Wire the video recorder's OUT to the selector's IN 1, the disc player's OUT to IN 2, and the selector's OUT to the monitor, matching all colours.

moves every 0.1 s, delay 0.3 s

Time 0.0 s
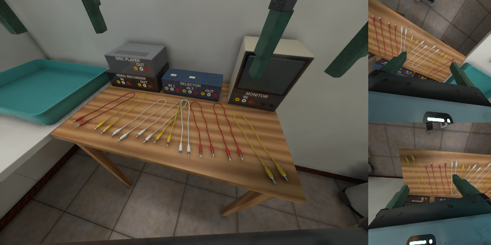C548 R541523290500600501400500497110e608499267 L454512301501600501400501497110e397494263 E498548

hold
R500497500e498506507 L500497500
R500490499e495510516 L500490499e501492499
R500482499501500500500e495500513 L500481499e501484498
R500476500e497484503 L500475499501500500500e502477497
R500472499e497476497 L500472499e503475496
R500474499e497476496 L500474499e504476496
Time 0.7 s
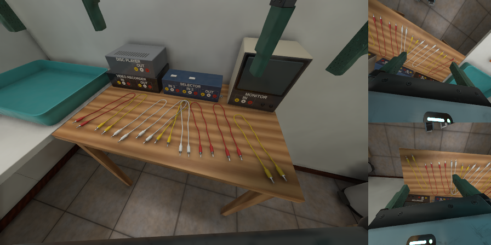C548 R541522290500600501400500497110e607503270 L454511302501600501400501497110e398495264 E498548

R500479500e498479497 L500479500e503479497
R500482501e499481498 L500482501e502481498
R500485501e500482498 L500485502e501482499
R500491501499500500500e501486498 L500492502499500500500e499487500
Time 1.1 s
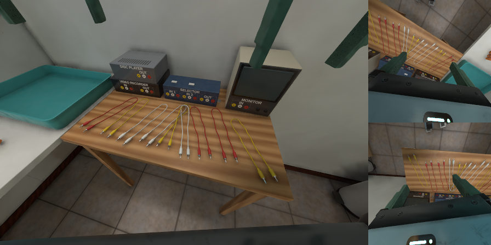C548 R541520293500600501400500497110e606504273 L454509304501600502400501497110e399494265 E498548

R500498502 L500499501
L500502501
hold
hold
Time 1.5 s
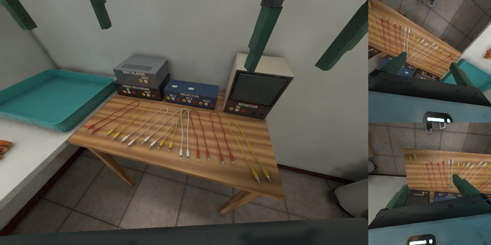C548 R541523295500600501400500497110e606505274 L454512307501600501400501497110e399495267 E498548

hold
E502501
E508502
E511503
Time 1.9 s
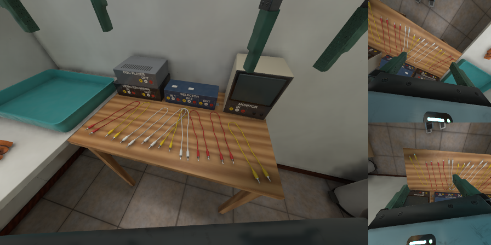C548 R541523296500600500400500497110e606505274 L454512307501600501400501497110e399495267 E498548

hold
hold
hold
hold
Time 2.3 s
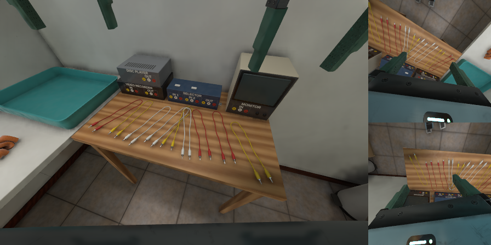C549 R543523294500600500400500500110e607505271 L456512308501600501400501500110e400495270 E499549

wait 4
B502504497
B504510492
B507516486
B510521482
B512526479
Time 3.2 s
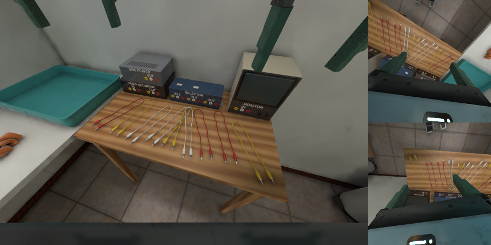C549 R544523294500600501400500501110e607505270 L457512309501600501400501501110e400495272 E500549

B514530476
R499500500 B515533473
B516535471
B516536470
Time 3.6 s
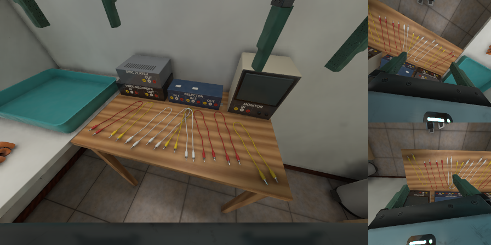C549 R544523294500600500400500501110e606505270 L457512309501600501400501501110e399495272 E500549

B516535470
B516533471
B515531474
B513528477
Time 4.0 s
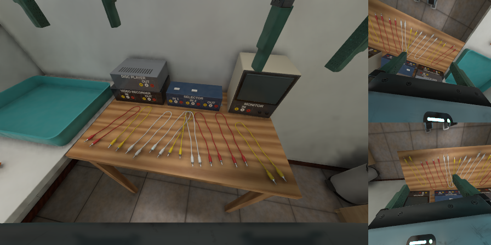C549 R544523294500600500400500501110e608505270 L457512309501600501400501501110e401495271 E500549

B511524480
B509519484
B506514489
B503507494
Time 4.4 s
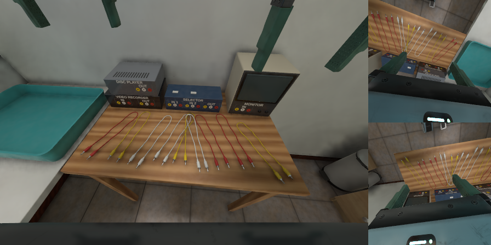C549 R544523294500600500400500501110e607505270 L457512309501600500400501501110e400494272 E500549

hold
hold
hold
hold
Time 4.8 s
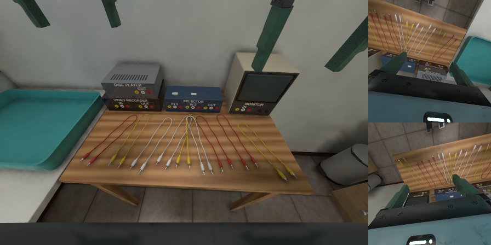C549 R544523294500600500400500501110e608504270 L457512309501600500400501501110e401494270 E500549

hold
hold
L502500500500500499500
L504501499499501498500
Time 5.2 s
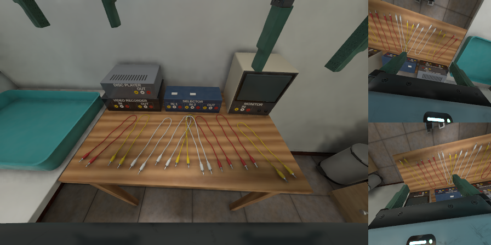C549 R544523294500600500400500501110e608505270 L457512309501600501400501501110e401495271 E500549

L506502499499501496500
L508502499499502494500e498501500
L511502498498502492500e497501499
L514503497498502491500e497502500
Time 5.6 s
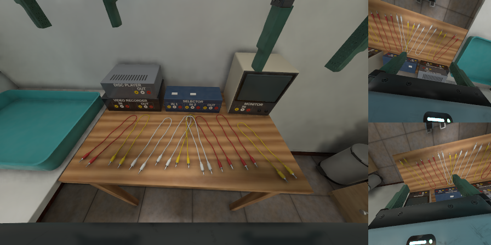C549 R544523294500600500400500501110e608505270 L458512309503600500400503502110e400495271 E500549

L517503497498503489500e496503500
L519501497497503487500e496503500
L521500496496503485500e495504500
L523498495496502484500e494505500
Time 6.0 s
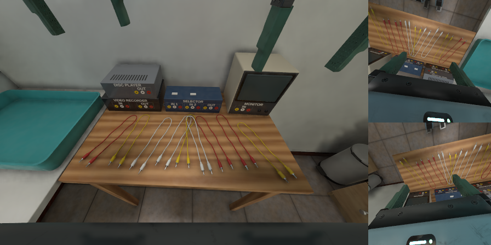C549 R544523294500600500400500501110e608505270 L464513308515599497401515505110e399496271 E500549

L525496494495502482500e493506500
L526493493494501480500e493506500
L526490494494500479500e492507499
L527486494494499478500e492507499
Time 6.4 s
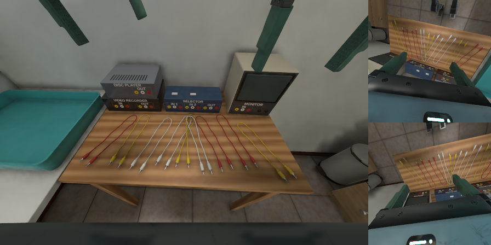C549 R544523294500600500400500501110e608505270 L472513306533594491406534507110e398497271 E500549

L527481495493498476500e492507500
L525477497492497475500e491508499
L522474500491496474500e491508499
L520470504489494474500e491509499
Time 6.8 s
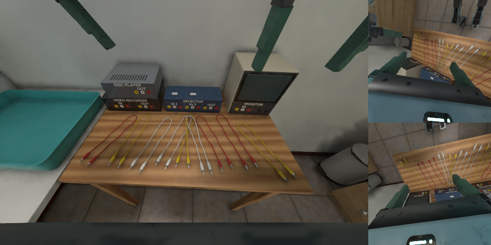C549 R544523294500600500400500501110e608504270 L485507303563575483424564502110e394501271 E500549

L516466508488492473500e490510499
L512465513487490473500e490510498
L506464519486487474500e489510497
L500464525485485474500e489510497
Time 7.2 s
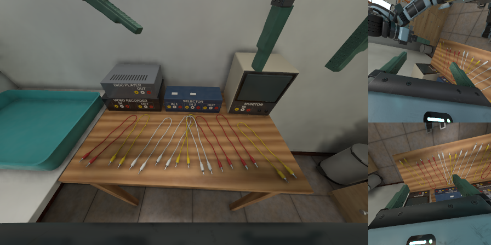C549 R544523294500600500400500501110e608505270 L494495303588543479454587486110e390504270 E500549

L494466530484484475500e489510497
L488472537482483476500e490511498
L482478542480481478500e490512498
L476486547478479479500e490511497
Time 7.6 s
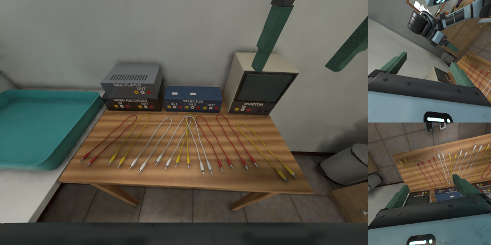C549 R544523294500600500400500501110e608504270 L495480312600503493495592461110e386508269 E500549

L471494550477478481500e490510496
L467506552475478484500e491509496
L463517552474478486500e490510495
L461528548472478488500
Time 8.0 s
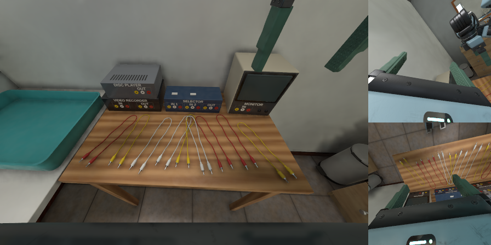C549 R544523294500600500400500501110e608505270 L488472328595476520531575441110e382512268 E500549

L459538544471478490500
L459548538470479492500e491511495
L460557531468480495500e491512495
L462565521467482497500e492510495
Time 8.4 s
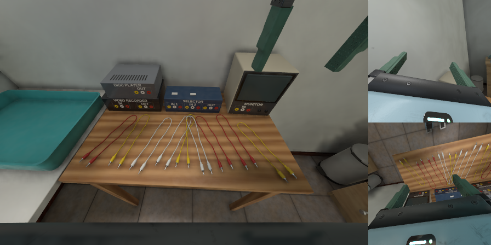C549 R544523294500600500400500501110e608505270 L471481353573476563568535435110e377517266 E500549

L463570511467483499500e492508494
L463573503467484502500e492509494
L462576498467485505500
L460578494468486509500
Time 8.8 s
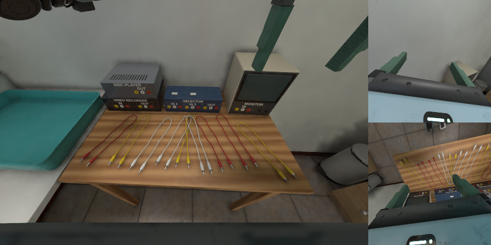C549 R544523294500600500400500501110e608504270 L454506364551508586586501449110e373521263 E500549

L458576488469488511500
L458571480470490512500
L459566473470492512500
L463559467470493511500
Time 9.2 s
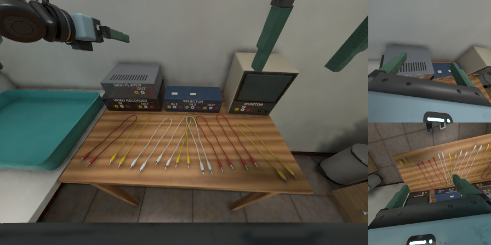C549 R544523294500600500400500501110e608505270 L438539363530552580595490471110e371525261 E500549

L467553463471495509500
L470546460472496508500
L473538458473498508500
L476531458474499507500
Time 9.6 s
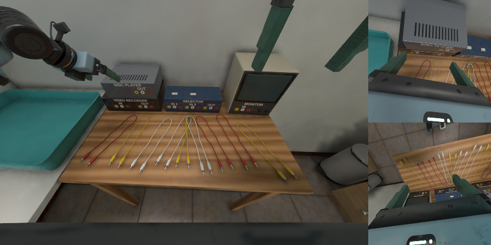C549 R544523294500600500400500501110e608505270 L423564353512582556599496484110e370527261 E500549

L479525459475499505500e499502499
L482520461477500504500e499499498
L484514463479501503500
L486511465481501503500
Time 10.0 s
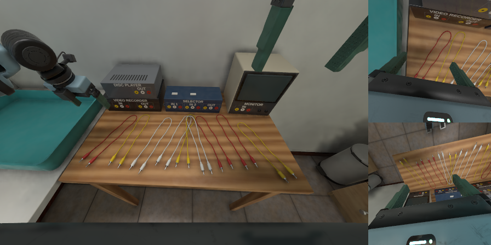C549 R544523294500600500400500501110e608505270 L409582333500599515599502488110e368530259 E500549

L488508469483501502500
L490506473484501501500
L492503477486501501500
L494501480488501501500
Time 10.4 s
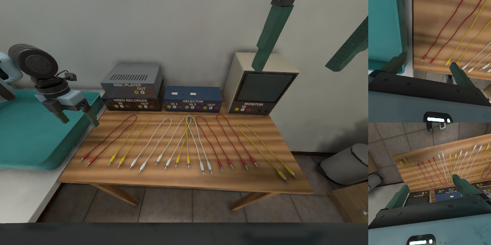C549 R544523294500600500400500501110e608504270 L403588317495599485599503486110e367531258 E500549

L495501483490501501500
L496501487493501500500
L497500491495501500500
L498500495497500500500
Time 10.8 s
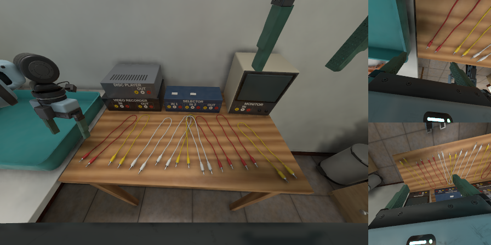C549 R544523294500600500400500501110e608504270 L399589308494594466599501484110e367532258 E500549

hold
hold
R509502500 L500506500500500500460
R521504501e516503489 L500513500500500500460
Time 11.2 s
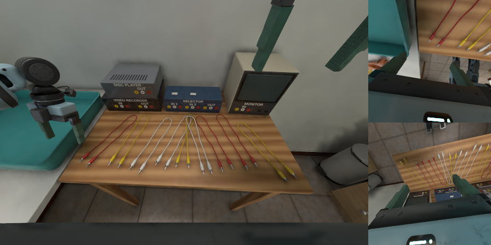C549 R544523294500600500400500501110e608504270 L398589304493591460599500484110e367533258 E500549

R535506501e527504479 L500521500500500500460
R546508501e532506473 L501527500500500500460
R553510502e535511469 L501528499500500500460
R554510502e532509466 L500525499500500500462
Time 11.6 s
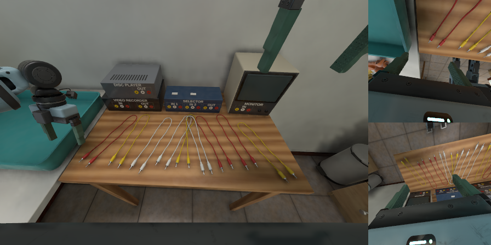C549 R548524294500600500400500501110e611505268 L398592304493591460599500484095e367534258 E500549

R548509501e526508469 L499519500
R540507501e519507475 L500512500
R529506501e513505482 L500506500
R519504501e508503488
